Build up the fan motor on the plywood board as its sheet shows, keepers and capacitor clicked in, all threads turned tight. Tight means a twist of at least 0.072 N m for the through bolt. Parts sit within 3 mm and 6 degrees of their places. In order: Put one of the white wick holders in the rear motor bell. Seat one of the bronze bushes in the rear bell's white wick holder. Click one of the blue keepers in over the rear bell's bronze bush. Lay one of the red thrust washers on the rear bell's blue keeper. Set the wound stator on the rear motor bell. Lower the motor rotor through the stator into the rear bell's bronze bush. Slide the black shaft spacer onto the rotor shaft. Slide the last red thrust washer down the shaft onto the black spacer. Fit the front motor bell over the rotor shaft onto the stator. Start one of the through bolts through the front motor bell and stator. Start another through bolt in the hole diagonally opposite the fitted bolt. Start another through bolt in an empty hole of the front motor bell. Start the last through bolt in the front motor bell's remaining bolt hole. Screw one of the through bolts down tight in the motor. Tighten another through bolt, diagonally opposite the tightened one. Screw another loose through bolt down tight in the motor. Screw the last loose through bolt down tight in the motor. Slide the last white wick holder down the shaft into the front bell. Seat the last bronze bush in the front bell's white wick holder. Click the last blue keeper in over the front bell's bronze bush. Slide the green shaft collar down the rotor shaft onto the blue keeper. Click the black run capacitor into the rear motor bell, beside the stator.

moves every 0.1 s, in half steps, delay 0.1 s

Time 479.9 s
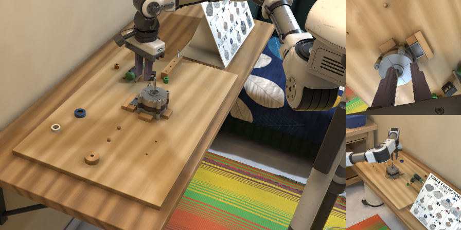C537 R495683544500600500421500561023e580620577

R528490572499428498500
R529512582502418499500
R532518592502410499500e547548521
R536520599500404500500
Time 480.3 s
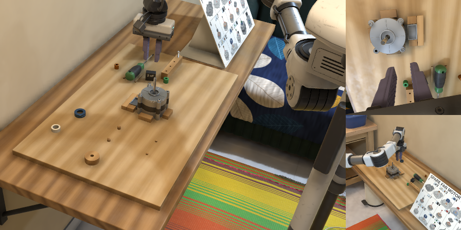C537 R501678559500600500401500514023e589624580

R539524604500400500500
R539522604500398500500
R536520599502398499500
R535520597502398499500
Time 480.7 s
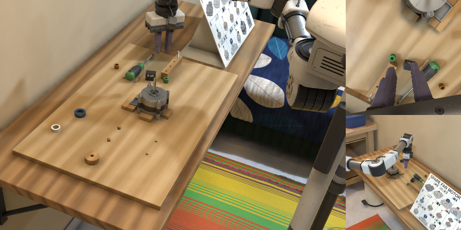C537 R508682581500600499416499446023e599633583

R535520597500398500500
R537520601500398500500
R536520599500398500500
R533520585502402499500
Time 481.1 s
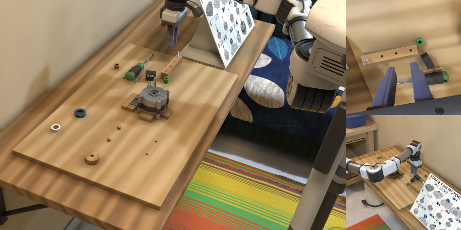C537 R516687601500600500474499403023e604639584

R526522568502410499500
R517526550501440502500
R511534535501472502500
R508540521
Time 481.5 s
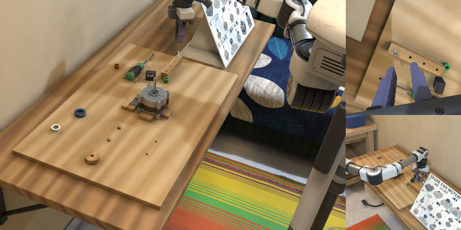C537 R522691617500600500534500406023e606643585

R504540511502498499500
R503526505
R501508502500500500500
R500500500
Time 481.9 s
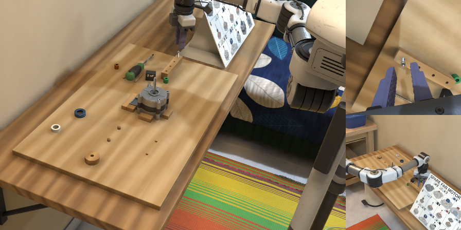C537 R523699620500600500538500407023e606646585

hold
R499502498
R500514500
R500526500
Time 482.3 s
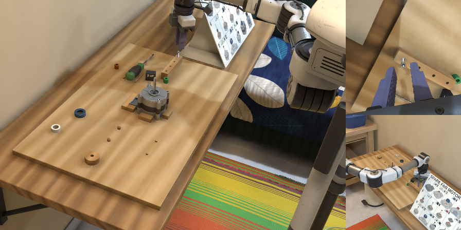C537 R523699620500600500537500407023e606647585

R500532500
R500528500
R498516501
hold
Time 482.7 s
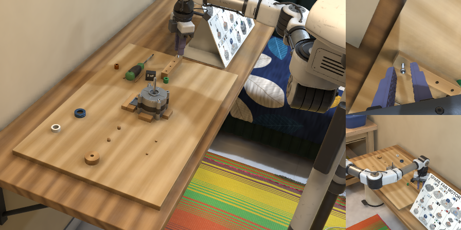C537 R523705620500600500537500407023e607649585

R500500500
R502500499500500500477
hold
R500500500
hold
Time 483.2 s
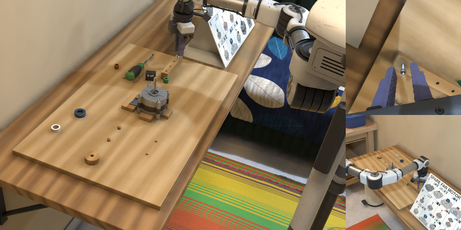C537 R523705620500600500537500407023e607650585

hold
hold
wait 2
R500480500
R499458498
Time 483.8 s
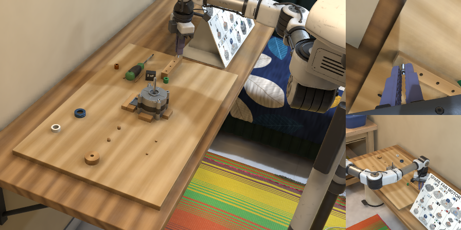C537 R523706620500600500537500407008e607650585

R500440496
R498436489500496500500
R498444476500478500500
R494458462499456498500e503486498
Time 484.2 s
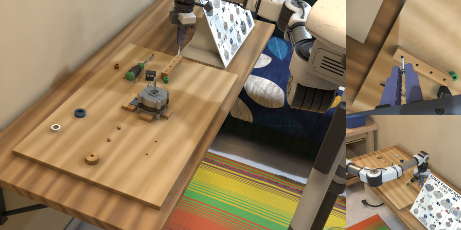C537 R522695619500600500538500408008e607644585

R492472442499432498500e504498500
R490480427500414500500e509498499
R490484418498404501500e509500499
R489484414497402499500
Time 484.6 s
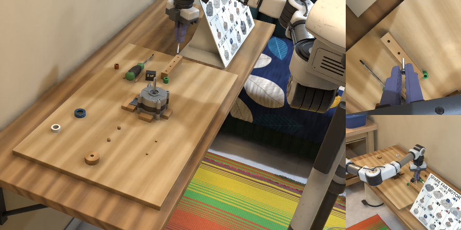C537 R521688607500600501575501434008e608642585

R488486412499404498500
R489484414499404498500e498472497
R489484414499404498500e495466496
R489484414497404499500
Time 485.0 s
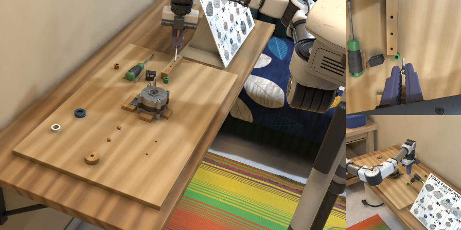C537 R519684589500600501600500500008e609640584

R488484412497402499500
R489486414498402501500e479496500
R489484414500404500500e479472496
R489484416500404500500e475474496
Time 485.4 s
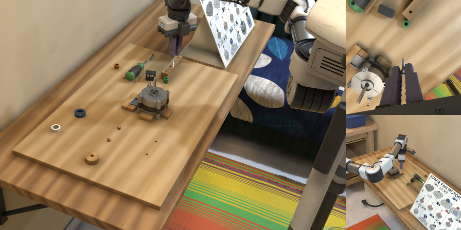C537 R517681571500600500576500565008e606637584

R490490427499406498500
R493498440499414498500
R494508453497440499500
R495520464498468501500
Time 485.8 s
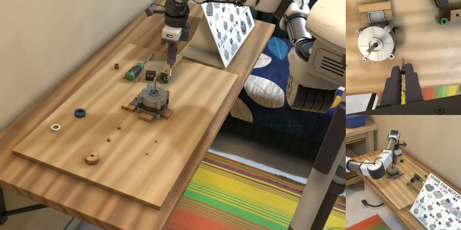C537 R515679555500600501518499598008e600635584

R499532478500488500500
R500536488
R499524494
hold
